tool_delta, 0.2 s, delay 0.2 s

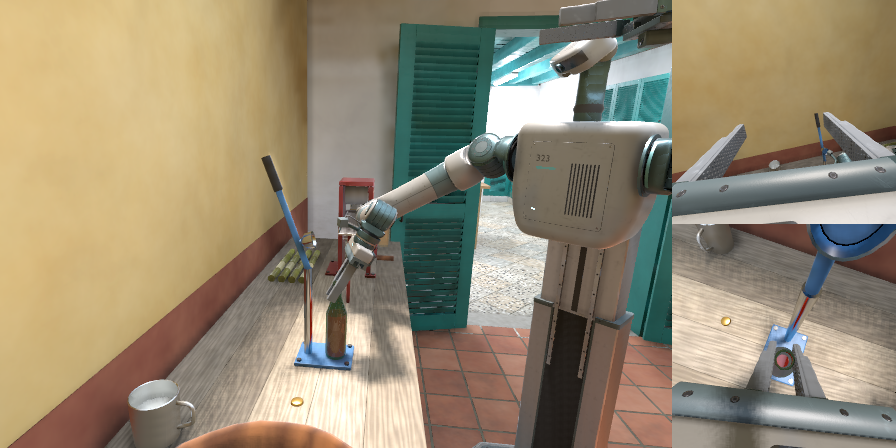R -4 442 1030, -49 87 -4, -8 0 100, 26. L 360 -171 709, -96 8 26, 26 -1 96, 128. Camera 640, 0 23 97, 100 -2 0

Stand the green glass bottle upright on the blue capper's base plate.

R500501500500500500530 L500500500500500500500
